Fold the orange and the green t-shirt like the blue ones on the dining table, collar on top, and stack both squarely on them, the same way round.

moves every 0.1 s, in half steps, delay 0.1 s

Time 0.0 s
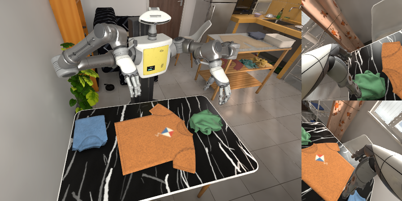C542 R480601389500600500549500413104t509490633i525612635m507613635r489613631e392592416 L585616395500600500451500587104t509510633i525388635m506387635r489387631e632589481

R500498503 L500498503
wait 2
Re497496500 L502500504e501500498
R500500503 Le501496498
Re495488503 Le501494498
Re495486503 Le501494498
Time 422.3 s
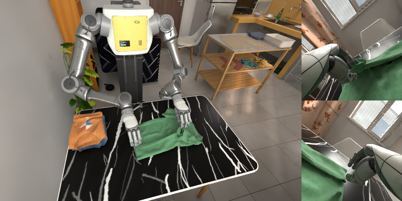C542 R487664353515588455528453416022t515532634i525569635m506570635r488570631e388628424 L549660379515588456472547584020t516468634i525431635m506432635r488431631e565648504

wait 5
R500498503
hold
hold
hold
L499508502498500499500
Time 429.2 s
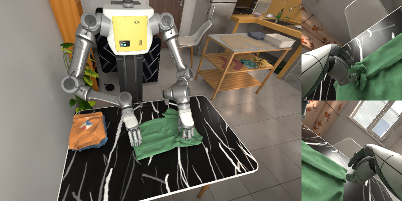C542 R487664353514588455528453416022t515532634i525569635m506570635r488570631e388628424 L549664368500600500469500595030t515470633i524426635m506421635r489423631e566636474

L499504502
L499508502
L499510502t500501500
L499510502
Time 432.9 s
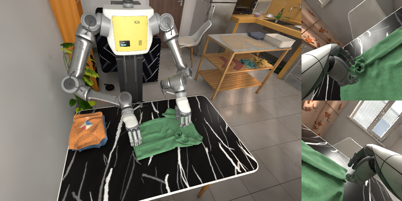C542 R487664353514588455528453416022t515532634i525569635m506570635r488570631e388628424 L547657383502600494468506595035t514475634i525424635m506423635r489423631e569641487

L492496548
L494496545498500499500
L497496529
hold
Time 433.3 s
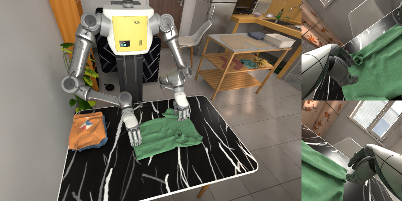C542 R487664353514588455528453416022t515532634i525569635m506570635r488570631e388628424 L546657394503600492468509594035t514475634i525424635m506423635r489423631e570643496

hold
hold
R494496523509500502500e494492495 L495502522502500501500t500498500i500501500m500502500r500502500
R489496545516500505500 L489506542502502501500t501494500i500504500m500505500r500505500
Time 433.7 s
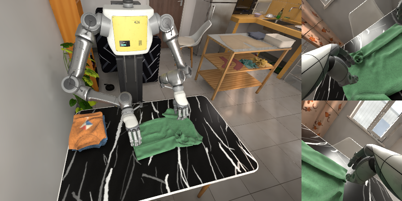C542 R487664353514588455528453416022t515532634i525569635m506570635r488570631e388628424 L546657395503600492468508594035t514475634i525424635m506423635r489423631e570643496

R486496555521500506500 L487508551502502501500m500505500r500505500
R484496554522502508500 L488508550t501496500i500504500m500505500r500505500
R484498551522502508500e491492495 L489510548504500501500t500496499m500502500
R487498551522500508500 L489510548504502501500t501485495i499508498m500504498
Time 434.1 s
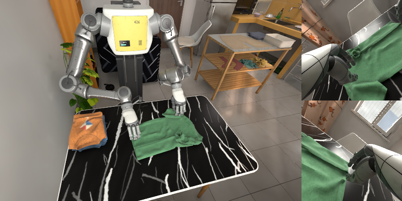C542 R484664364511594468529466410022t515532634i525569635m506570635r488570631e385627424 L543658405502600493469507595025t515469634i525428635m506428636r489428631e570645505

R487498551522500508500 L489508548504502501500t500501500i500501500m500501500
R485498553522502508500 L489508548t500495499i500503499m500503499e503502534
R487502551522502508500 L488512547504500501500t499507502i500497501m500499501
R486510548522500508500 L487520544506502502500i500498501
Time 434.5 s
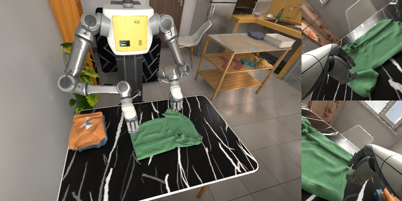C542 R482664374507598481530480407022t515532634i525569635m506570635r488570631e383627424 L541660413501600495470505595016t516463633i525432635m506431635r489430631e570646513

R487522544521500506500 L491530539506502502500
R489530535518500507500e500502503 L493534533506500502500
R495520522512500505500 L494522521
hold
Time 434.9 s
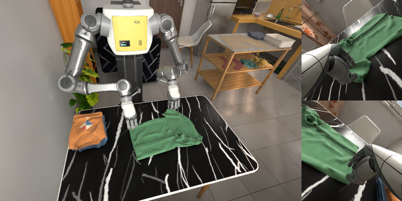C542 R479669385501600498530497405022t515532634i525569635m506570635r488570631e383628425 L539667423500600500470500596021t516468634i525430635m506430635r489430631e569647521

L499500502
R499498502
hold
R499506502 L500506503
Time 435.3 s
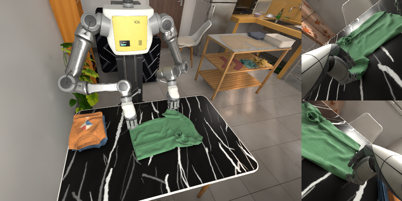C542 R478670386500600500530500405022t515532634i525569635m506570635r488570631e383628425 L539668424500600500470500595021t516468634i525430635m506430635r489430631e569647522

R499512502 L502516501
R499516502 L503522500
R499516502 L504522501
R499516502 L503520503
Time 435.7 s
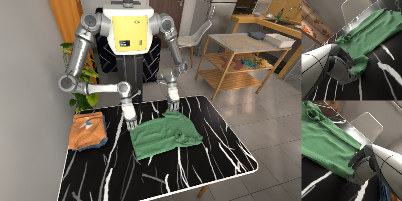C542 R478672386500600500530500405022t515532634i525569635m506570635r488570631e383629426 L539671424500600500470499595021t516468634i525430635m506430635r489430631e568647524

R499516502500500500500 L503518503498500499500
L502510501
L499502502
hold
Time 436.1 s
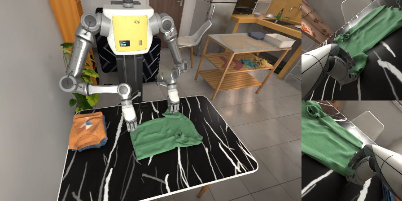C542 R478675386500600500530500405022t515532634i525569635m506570635r488570631e383630427 L540675424500600500470500596021t516468634i525430635m506430635r489430631e568647526

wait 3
R500500503 L499500502
R500502503 L499502502
R499502502 L500504500
R499502502 L500504500
R499502502 L499504502
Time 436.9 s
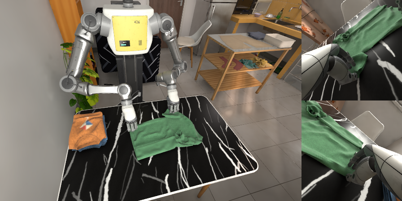C542 R478676386500600500530500405022t515532634i525569635m506570635r488570631e383630427 L540676424500600500470500596021t516468634i525430635m506430635r489430631e568647526

R499502502 L500504503
R499504502 L500504503
R499504502 L499504502
R499504502 L499504502
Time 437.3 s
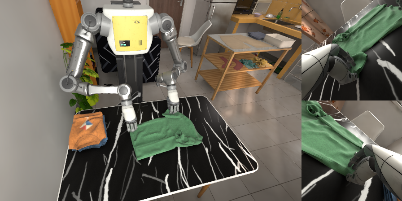C542 R478677386500600500530500405022t515532634i525569635m506570635r488570631e383630428 L540677424500600500470500596021t516468634i525430635m506430635r489430631e568648527

hold
Rm501500500
hold
Lt500501500
Ri500501501 Lt500501501
Li500501500r500501500
Rt501504500i500497500m500497500r500496500 Lt501497500i500504500m500504500r500505500
Ri500495500m499496500 Lt501494500i500505500m500505500r500505500
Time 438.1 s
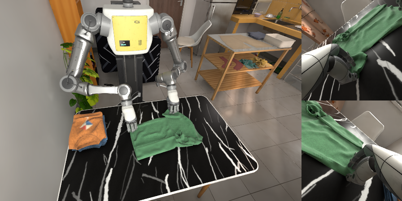C542 R478677386501600499530499405021t515532634i525569636m507569635r488570631e383630428 L540677424500600499470501595021t515468635i525431635m506431635r489431631e568648527

Rt501504500i500494500m499496500r500495500 Li500505500m500505500r500505500
Rt501504500i500495500m500496500r500495500 Lt501495500i500505500m500505500r500505500
R499506504t501504500i500494499m500496500r500495500 Lt501495500i500505500m500505500r500505500
Rt501504500i500494499m500496500r500495500 Lt501495500i500505500m500505500r500506500
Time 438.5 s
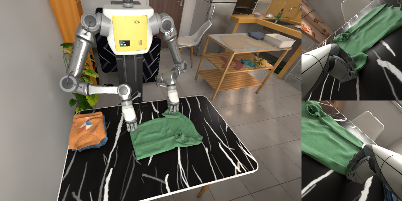C542 R478677386501600499530499405010t516537634i525563636m506564635r489563631e383630428 L540677424500600499470501595008t516462635i525437636m506438635r489438632e568648527

R497504503t501504500i500495500m500496500r500495500 Lt501495500i500506500m500505500r500506500
Rt501504500i500496500m500496500r500495500 Lt501494500i500506500m500505500r500506500
Rt501504500i500495500m500496500r500495500 Lt501494500i500506500m500505500r500506500
Rt501504500i500495499m500496500r500495500 Lt501493500i500507499m500505500
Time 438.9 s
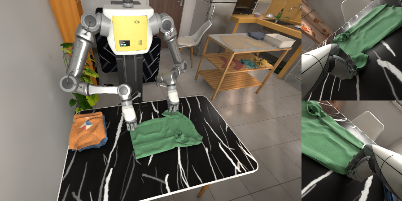C542 R478677386501600500530499405002t517541634i525557635m506560635r489558631e383630428 L540677424500600499470501595000t517458635i525442636m506443635r489444632e568648527

Rt501506500i500494499m500495500r500495500 Lt501492499i499505499m500501500
Rt501504500i499499500m500495500 L499502502t503475490i496515494m500506497
Rt500502499m500494500 Lt506459479i493524489m499511494
Rt502517495i497491497m500496498 L499504502t507451470i491530484m499513492
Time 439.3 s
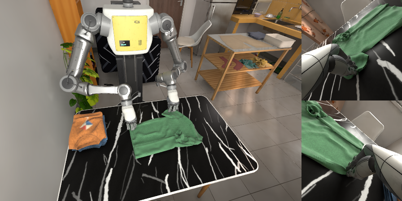C542 R478677386500600500530499405000t517541636i525555636m507556636r489551631e383630428 L540676424500600500470500596000t517455636i526444636m506448634r489448632e568648526

R497504503502500501500t505535485i496482492m499492495 Lt507452471i491529485
Rt507549473i494474486m499488492 Lt506457473m500506497
Rt507550471i493473486m499487492 Lt506457473
Rt507549471 Lt506457473
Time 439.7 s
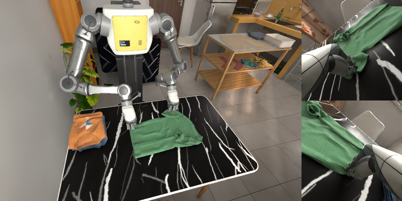C542 R478677386500600500530500405000t517542636i524554636m507555635r489551631e383630428 L540677424500600500470500596000t518450634i527444636m505457630r489448632e567648527

Rt507548472 L502504501t506457473
Rt507547472 Lt506457473
Rt507547472m502489494 Lt506457474
Rt507547472 Lt506457474
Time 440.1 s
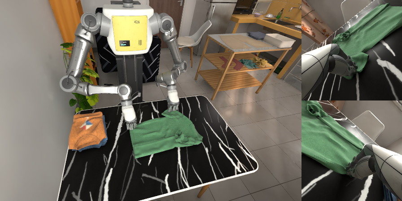C542 R478677386500600500530500405000t517544635i526554636m503553634r489551631e383630428 L540677424500600500470500596000t518450634i527444636m506457630r489448632e568648527

Rt507546472 Lt506457474
R500504500t507546472 Lt506457474
Rt507546472 Lt506457473
Rt507546473 Lt506457473
Rt507546473 Lt506457473
Rt507546472 Lt506457473
Rt507546472 Lt506457473
Rt507546472 Lt506457473
Rt507546472 Lt506457473
Rt507546472 Lt506457473
Rt507546472 Lt506457473
R500500500502500501500t507546472 L500494500503500500500t506457473
R500494500503500503500t507546472 L501480496504500501500t506457473
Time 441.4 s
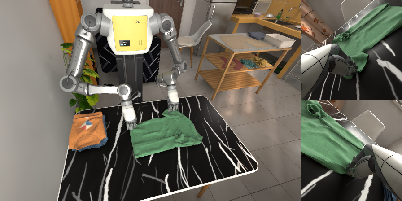C542 R478677386500600500530500405000t518545635i526555636m503552634r488550631e383630428 L540677424500600500470500596000t519449634i527443637m506457630r489448632e568648527

R501488498506500502500t507546472 L502468491507500501500t506457473
R501484496506500502500t507546472 L502462491509498502500t506457473
R501484496506500502500t507546472 L502460491509498502500t506457474
R500486497507500501500t507546472 L505462488507500501500t506457474
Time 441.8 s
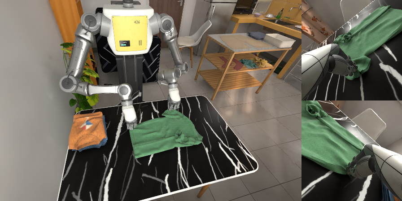C542 R478675385498600504530505405000t518545635i526555636m503552634r488550631e384629426 L540670422498600505470495595000t519449634i527443637m506457630r489448632e569647521

R501486496509500502500t507545472 L504466483507500501500t506457474
R501488493507500504500t507545472 L506470479509500502500t506458473
R504488493507500504500t507545472 L506470477509500502500t506458473m500503498
R504490493509500502500t507545473 L506470477507500504500t505461475i489531484
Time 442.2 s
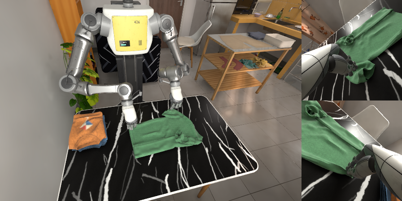C542 R479672384497599510530510405000t518546635i526555636m503552634r488550631e386627423 L542664419497599510470490595000t519445633i528443637m506457630r489448632e570646511

R502488491509500502500t507545473 L506470477507500504500t505462476
R501490493507500504500t507545473 L506472477509500502500t505462476
R502492491507500504500t507545473 L507476472509500502500t498510502i496503499m501486507r500496500
R503494490509502502500t507545473 L510482469509500502500
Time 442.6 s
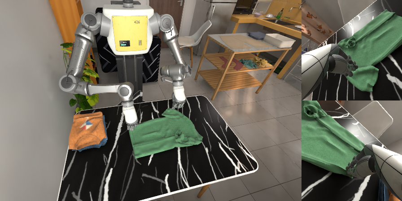C542 R479670383495599516530517406000t518546635i526555636m503552634r488550631e388625420 L543658414495599516470483594000t520444633i529442637m505459629r489448632e571644501

R503494490509502502500t507545473 L511486465509500502500m501489505
R503494490509500502500t507545473 L511488465510500503500t499505500i499503499
R502494488510500503500t507545472 L511488465510500503500t500501499i499505498m500496502e506478451
R502494488510500503500t506544472 L509488466509500502500t501498498i499507497
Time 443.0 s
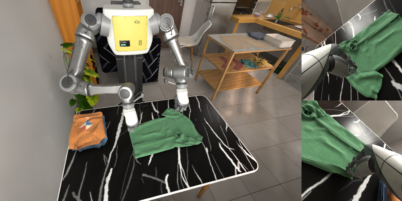C542 R480669380493597524529525408000t518547634i527556636m502552634r488550631e391623418 L546655406493597525471474592000t518450633i526442637m506451633r489445632e571641490

R502496491506500502500t506544473 L507490475506500502500t501496498m500497501
Rt506544473 L502494488t500501500i499504499m500495502
Rt506544473 L500496500i499503499
Rt506544473 Lt500502500
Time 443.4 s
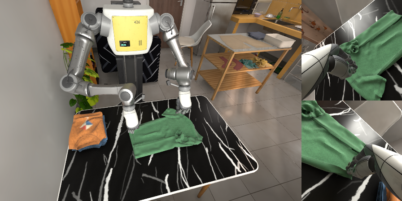C542 R481669379491596528528529409000t518547634i527556636m502552634r488550631e393621416 L547653401491595529471470591000t519450632i527442636m506451632r489444632e571638483

Rt506544473
Rt506544473 Li499503499
Rt506544473
Rt506544473 L499498502
Rt506544473 Lt500502500
Rt506544473
Rt506544473
Rt506544473 L498500506498500499500i499501500m500495503
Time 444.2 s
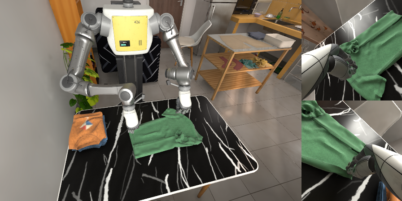C542 R480669379491596528528529409000t518547634i527556636m502552634r488550631e393621416 L547653401491596528471470591000t518451632i527443636m506450633r489444632e572638484

Rt506544473 L494508521494500498500t499508502i500496501m500490503r500495500
Rt506544473 L488516534488500495500t497517502i501488501m500488501r500491499
Rt506544473 L487518541485500496500t497520501i501483500m500485500r500487500
Rt506544473 L487520541485500496500i500486500m500486500r500490500
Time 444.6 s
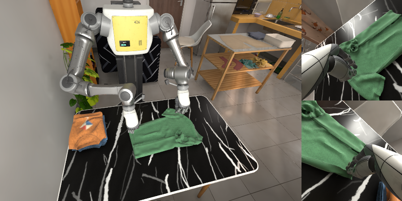C542 R480669379491596528528529409000t518547634i527556636m502552634r488550631e393621416 L546655405493597524471475592004t517460633i527438637m506440635r489440631e571640489

Rt506544473 L487520541485500496500t499506500i498494499r500491500
Rt506544473 L487520541485500496500r500495500
Rt506544473 L486520543487502497500i499501499
Rt506544473 L485522540487500497500t500499501
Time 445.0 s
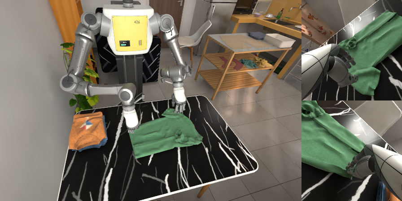C542 R480669379491596528528529409000t518547634i527556636m502552634r488550631e393621416 L543660413496599513470487594030t515473633i526426636m506427635r489427631e571644503

Rt506544473 L486528535488500495500i500501500
Rt506544473 L492532529490500497500m501501500
Rt506544473 L493536525491500498500t500499500i499501500
Rt506544473 L494538521491500498500
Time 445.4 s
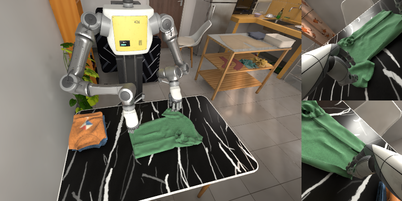C542 R480669379491596528528529409000t518547634i527556636m502552634r488550631e393621416 L541666420499600504470496595029t515472634i525427636m506427635r489427631e569647516

Rt506544473 L495542512
Rt506544473 L499540504498500499500e499500517
Rt506544473 L499522502
Rt506544473 L499506502
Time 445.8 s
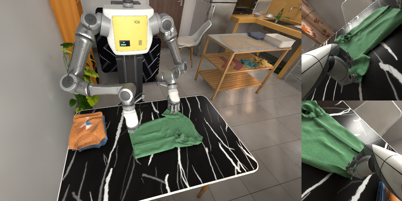C542 R480669379491596528528529409000t518547634i527556636m502552634r488550631e393621416 L540675422500600500470500595028t515472634i525427636m507427635r489427631e568648524

Rt506544473
Rt506544473
Rt506544473
Rt506544473 L499500502
Rt506544473 L499504502
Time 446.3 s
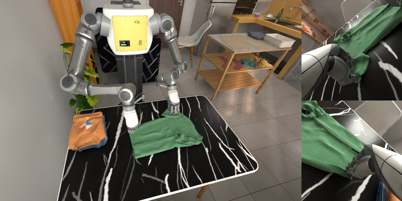C542 R480669379491596528528529409000t518547634i527556636m502552634r488550631e393621416 L540676422500600500470500595028t515472634i525427636m507427635r489427631e568648525

Rt506544473 L499504502
Rt506544473 L500502503
Rt506544473 L500502503
Rt506544473 L499504502
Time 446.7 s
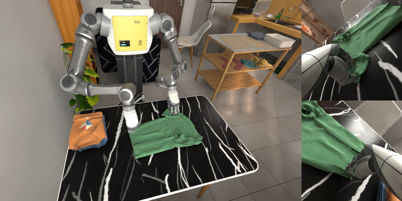C542 R480669379491596528528529409000t518547634i527556636m502552634r488550631e393621416 L540676422500600500470500595028t515472634i525427636m507427635r489427631e568648525

Rt506544473
Rt506544473
Rt506544473
Rt506544473 L499504502i501500499
Rt506544473 Lt500499500
Rt506544473
Rt506544473
Rt506544473 Li500500501m500499501
Rt506544473 Lt500498500m500501501r500502500
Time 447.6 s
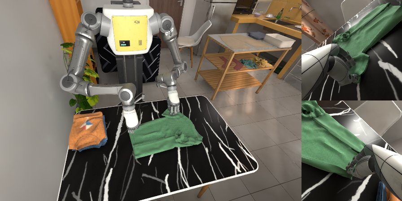C542 R480669379491596528528529409000t518547634i527556636m502552634r488550631e393621416 L540677422500600500470500595028t515472634i525427635m507428635r489427631e567648525

Rt506543473 Lt501495500i500503500m500505500r500505500
Rt506543473 Li500505500m500505500r500505500
Rt506544473 Lt501495500m500505500r500505500
Rt506544473 Lt501496500i500504500m500505500r500505500
Rt506544473 Lt501496500i500505500m500505500r500505500
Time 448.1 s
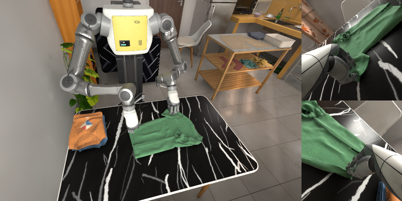C542 R480669379491596528528529409000t518547634i527556636m502552634r488550631e393621416 L540677422500600500470500595019t516467634i525432635m507433635r489432631e567648525

Rt506543473 L500502503t501496500i500505500m500505500r500505500
Rt506543473 Lt501495500i500505500m500505500r500505500
Rt506544473 Lt501495500i500505500m500505500r500505500
Rt506544473 L499504502t501495500i500505500m500505500r500505500
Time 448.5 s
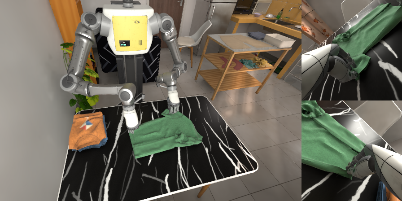C542 R480669379491596528528529409000t518547634i527556636m502552634r488550631e393621416 L540677422500600500470500595008t516463634i525438635m507439635r489439631e568648525

Rt506544473 Lt501495500i499505500m500505500r500505500
Rt506543473 Lt501495500i499506500m500505500r500506500
Rt506543473 Lt501494500i500506500m500506500r500505500
Rt506544473 Lt501493499i500506498
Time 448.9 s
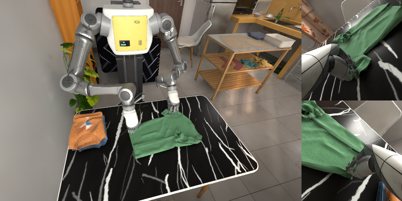C542 R480669379491596528528529409000t518547634i527556636m502552634r488550631e393621416 L540677422500600500470500595000t517459635i525443636m507444636r489445632e568648525

Rt506544473 L500504503t502486495i498508497m499505497
Rt506544473 Lt504468486i495517493m499510494
Rt506543473 Lt507454474i493525487m498515491
Rt506543473 Lt507452472i491527486m498516491
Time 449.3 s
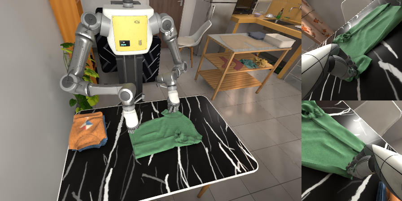C542 R480669379491596528528529409000t518547634i527556636m502552634r488550631e393621416 L540676422500600500470500595000t517459635i526445636m507446636r489449632e568648525

Rt506544473 Lt507453472i491526486
Rt506544473 Lt507453472
Rt506543473 L499504502t507453472
Rt506543473 Lt507453472
Rt506543473 Lt507453472
Rt506544473 Lt507453472
Rt506544473 Lt507453472
Rt506543473 Lt507453472
Rt506543473 L500506503t507453472
Rt506543473 Lt507453472
Rt506543473 L499504502t507453472
Rt506543473 Lt507453472
Rt506543473 Lt507453472
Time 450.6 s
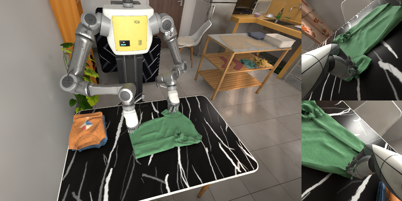C542 R480669379491596528528529409000t518547634i527556636m502552634r488550631e393621416 L540677422500600500470500595000t517457635i526446636m507446636r489449632e568648525

Rt506543473 Lt507453472
Rt506543473 Lt507453472
Rt506543473 Lt507453472
Rt506543473 Lt507453472
Rt506543473 Lt507453472
Rt506543473 L500496500t507453472
Rt506543473 L501488498504500501500t507453472
Rt506543473 L501480496506500502500t507453472
Rt506543473 L501472496506500502500t507453472
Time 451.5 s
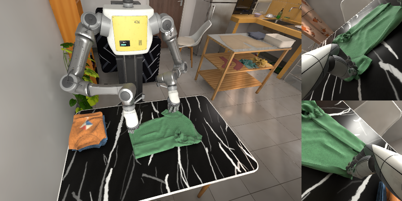C542 R481669379491596528528529409000t518547634i527556636m502552634r488550631e393621416 L541675422500600502470498595000t517457635i526446636m507446636r489449632e568648524

Rt506543473 L502468494506500502500t507453472
Rt506543473 L502470491507500504500t507453472
Rt506543473 L502470488507500504500t507453472
Rt506543473 L503472487507500501500t507453472
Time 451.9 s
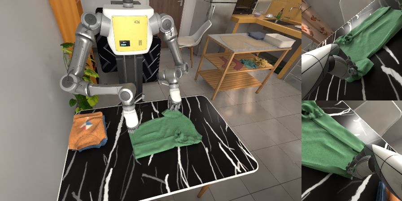C542 R480669379491596528528529409000t518547634i527556636m502552634r488550631e393621416 L541670421498600506470494595000t517457635i526446636m507446636r489449632e569647518

Rt506543473 L505474484507500501500t507453472
Rt506543473 L505474481509500502500t507453472
Rt506543473 L503476484506500502500t507453472
Rt506543473 L502486491504500501500t507453472
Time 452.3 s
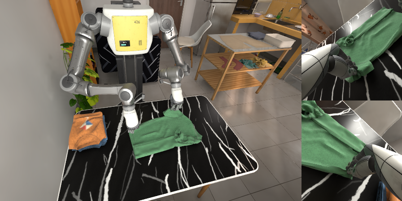C542 R480669379491596528528529409000t518547634i527556636m502552634r488550631e393621416 L542664417496599512470487595000t517457635i526446636m507446636r489449632e570646509

Rt506543473 Lt507453472i491527485
Rt506543473 Lt507453472
Rt506543473 Lt507453472
Rt506543473 L499498502t507453472
Rt506543473 Lt507453472
Rt506543473 Lt507453472
Rt506543473 Lt507453472
Rt506543473 Lt507453472
Rt506543473 L499498502t507453472
Rt506543473 Lt507454472
Rt506543473 Lt507454472
Rt506543473 Lt507454472
Rt506543473 Lt507454472
Rt506543473 Lt507454472
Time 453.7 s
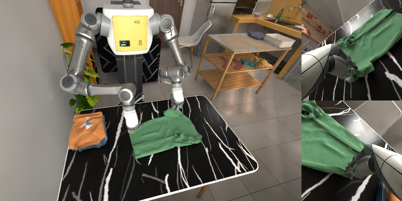C542 R480669379491596528528529409000t518547634i527556636m502552634r488550631e393621416 L542663416496599514470486594000t517456635i527445636m507446636r489449632e570645506

Rt506543473 Lt507454472
Rt506543473 Lt507454472
Rt506543473 Lt507454472
Rt506543473 Lt507454472
Rt506543473 Lt507454472
Rt506543473 Lt507454472
Rt506543473 Lt507454472
Rt506543473 Lt507454472
Rt506543473 Lt507454472
Rt506543473 Lt507454472
Rt506543473 Lt507454472
Rt506543473 Lt507454472
Rt506543473 Lt507454472
Rt506543473 Lt507454472
Rt506543473 Lt507454472
Rt506543473 Lt507454472
Rt506543473 Lt507454472
Rt506543473 Lt507454472
Rt506543473 Lt507454472
Rt506543473 L500496500t507454472
R500498500502500501500t506543473 L502490491502500501500t507454472
R498496499503500500500t506543473 L504484480506500502500t507454472
R498496499503500500500t506543473 L506480474509500502500t507454472
R498498499504500501500t506543473 L507478472509500502500t507454472
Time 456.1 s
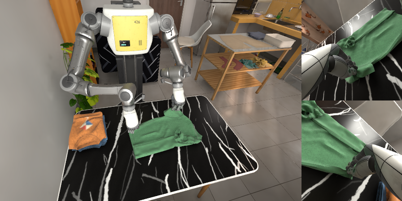C542 R480669378491595529528530409000t518547634i527556636m502552634r488550631e393621416 L543661413495598517471482594000t517456635i527445636m507446636r489449632e571644503

R498498499t506543473 L507476475507500504500t507454472
R497496500502498501500t506543473 L507478475506500502500t507454472
R498496499504498501500t506543473 L507484472509500502500t507454472
R499498494506500502500t506543473 L508490468509500502500t507454472
